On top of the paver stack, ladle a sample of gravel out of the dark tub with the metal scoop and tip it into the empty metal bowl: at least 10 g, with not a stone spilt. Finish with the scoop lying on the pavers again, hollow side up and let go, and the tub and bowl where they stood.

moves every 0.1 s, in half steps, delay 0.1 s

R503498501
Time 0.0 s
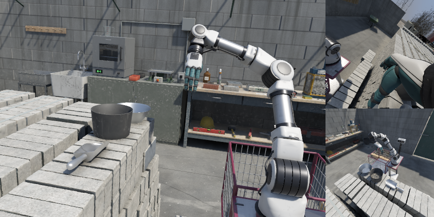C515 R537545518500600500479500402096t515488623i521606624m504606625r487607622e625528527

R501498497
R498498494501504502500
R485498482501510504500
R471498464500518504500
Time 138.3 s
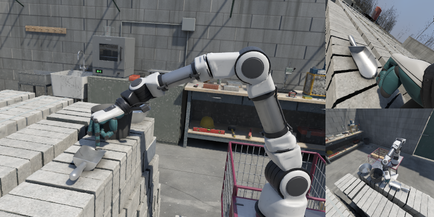C515 R451588457478597487417474451000t521544581i517547624m506544574r490540566e571514458

hold
R503496501
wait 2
R503498501
R502498499
R503498497
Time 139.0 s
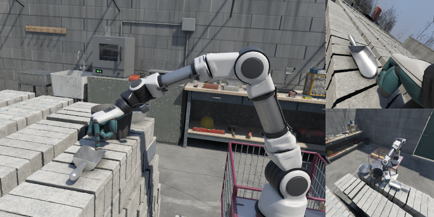C515 R451589457478597487417474451000t521544581i517547624m506544574r490540566e571515458

R502498493
R503498490
R502498489
R502498489
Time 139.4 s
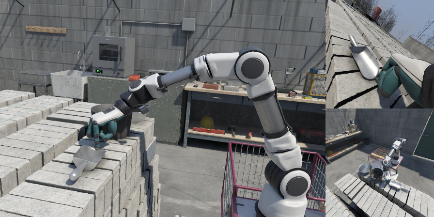C515 R451589454478597487417474451000t521544581i517547624m506544574r490540566e571514457

R502498489i500501500
R502498489
R503496490
R502496493
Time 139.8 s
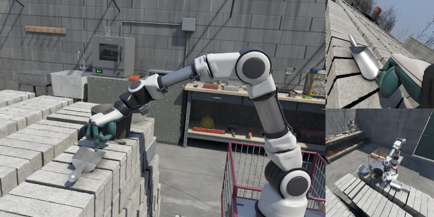C515 R451589452478597487417474451000t521544581i518546624m506544574r490540566e572514456

Ri500502501
R502496499
hold
Ri499502501
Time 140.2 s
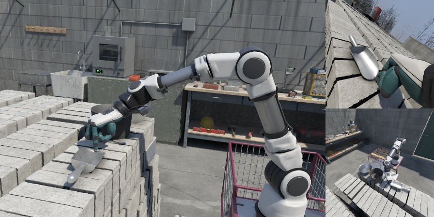C515 R451589452478597487417474451000t521544581i518547624m506544574r490540566e572514456

hold
hold
Ri500501500
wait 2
Ri500502501
Ri500502501
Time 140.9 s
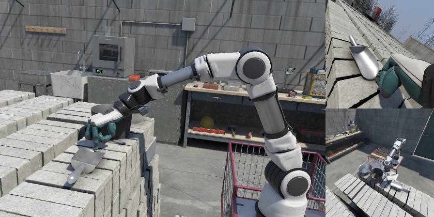C515 R451589452478597487417474451000t521544581i518546624m506544574r490540566e572514456

hold
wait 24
R503494503
R504490505
R503484507500502500500
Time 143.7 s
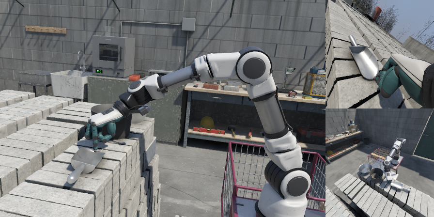C515 R451588452478597487417474451000t521544581i518548625m506544574r490540566e572514456

R505478507500510500500
R505474502500518500500
R505468496500528500500
R503464492500534500500
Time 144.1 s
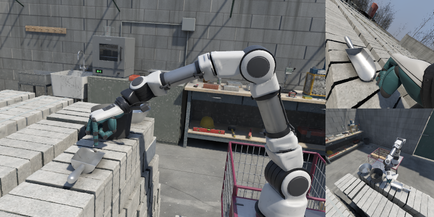C515 R451584452477597489411475461000t521544581i518548625m506544574r490540566e576512454

R505462492500536500500
R505462490502536499500
R505462490502538499500
R503464490500536500500
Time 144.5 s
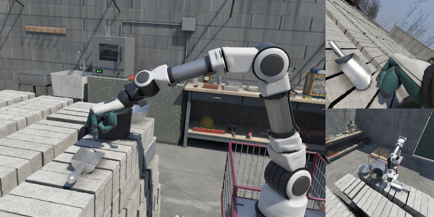C515 R452577450476597497404476488000t521544581i518548625m506544574r490540566e582511447

R503464492500534500500
R503468492500530500500
R503476492500522500500
R504484499500514500500
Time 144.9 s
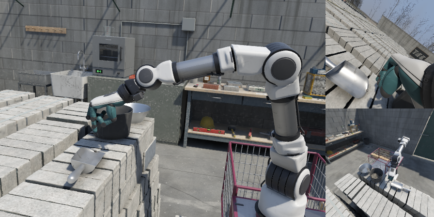C515 R452572449476597501403476506000t521544581i518548625m506544574r490540566e585511438

hold
hold
hold
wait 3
R503498501
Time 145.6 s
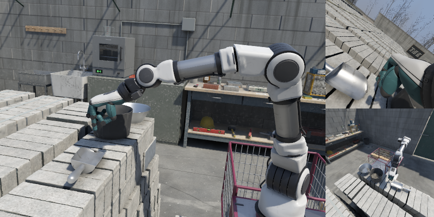C515 R452571449476597502403476508000t521544581i518548625m506544574r490540566e585511436

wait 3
Rt499500502i499503501
Rt499498518i498517504
Rt496481538i497534504
Rt495458540i498544500
Rt496448524i500539496
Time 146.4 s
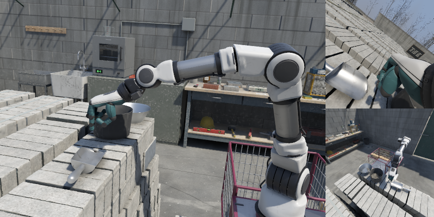C515 R452571449476597502403476508007t519536609i515572629m506544574r490540566e585511436

Rt498466507i500523496
Rt499483498i500513497
Rt499493498i500509497
hold
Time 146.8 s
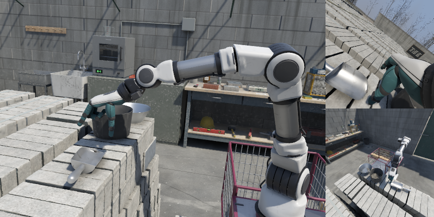C515 R452571449476597502403476508066t515492624i515602625m506544574r490540566e585511436

Rt500501500i500498500
R503498503t500515501i500488501
Rt500515499i500489500
R503504503t500513496
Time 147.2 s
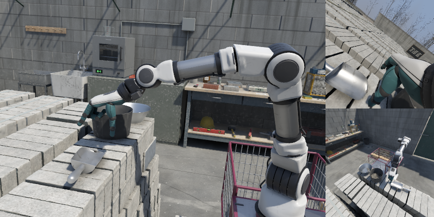C515 R452571449476597502403476508056t515498624i515594627m506544574r490540566e585511436

R503508503t500510489i500492489
R503512503t501511484i501488482
R505514502t501510487i501490484
R505516502t501513492i501491491
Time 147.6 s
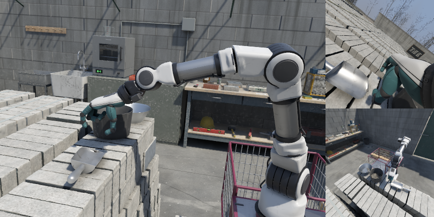C515 R452574449476597502403476508033t516514611i516579612m506544574r490540566e584511436

R503514503t501510497i501490498
R503514503t501512499i501488500
R503514503i501495500
R503516503i501495500
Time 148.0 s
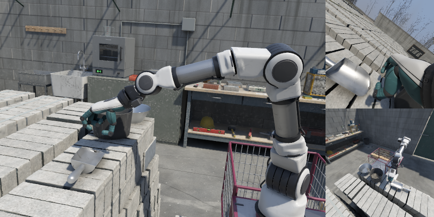C515 R452578449476597502403476508012t517528606i517567608m506544574r490540566e584512437

R503516503t500497500i500499499
R503514503t500499498i501490497m500500498r500500498
R503514503t501500500i500498500m501500500r500501500
R503516503t500501500i500499500
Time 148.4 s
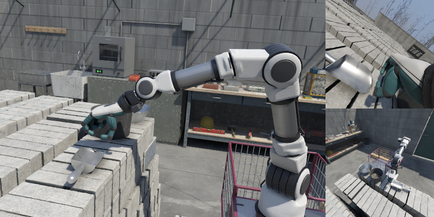C515 R452581449476597502403476507010t517528605i518562606m506543573r490540565e583512437

R503516503t501510497i501493497m500500499r500500499
R503512503t500501501i500501501m500500501r500499500
R503512503
R503508501r500500501
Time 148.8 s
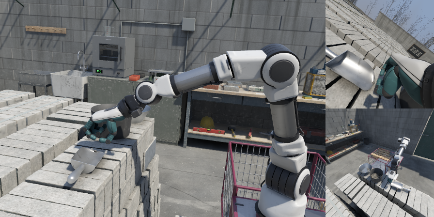C515 R452585450476597502403476508006t518532606i518561607m507543574r490540566e582512438

R503504501t500498500
R503500503
R503498503
hold
